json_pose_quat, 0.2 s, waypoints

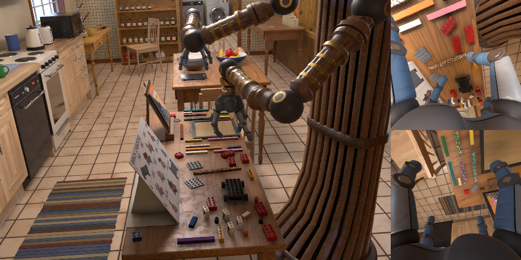R 259 -852 1074, 0 0 -100, 98 18 0, 195, tips 0 -110 179, 109 0 179, 0 109 179, -109 0 179. L 418 -143 935, -1 1 -100, -99 -11 1, 76, tips 0 48 179, 146 0 157, 0 -48 179, -146 0 157. Base. Camera 1150 1199 1598, -36 -85 -39, -91 41 -4
{"right": {"position": [0.259, -0.852, 1.074], "rotation": [0.001, 0.642, 0.767, -0.001], "gripper": 0.195, "thumb": [0.000, -0.110, 0.179], "index": [0.109, 0.000, 0.179], "middle": [0.000, 0.109, 0.179], "ring": [-0.109, 0.000, 0.179]}, "left": {"position": [0.418, -0.143, 0.935], "rotation": [0.000, 0.746, -0.666, -0.005], "gripper": 0.076, "thumb": [0.000, 0.048, 0.179], "index": [0.146, 0.000, 0.157], "middle": [0.000, -0.048, 0.179], "ring": [-0.146, 0.000, 0.157]}, "base": [0.000, 0.000, 0.000]}

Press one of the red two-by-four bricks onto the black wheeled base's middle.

{"left": {"position": [0.406, -0.174, 0.918], "rotation": [0.001, 0.749, -0.662, -0.001], "gripper": 0.077, "index": [0.146, 0.000, 0.158], "middle": [0.000, -0.047, 0.179], "ring": [-0.146, 0.000, 0.158]}}
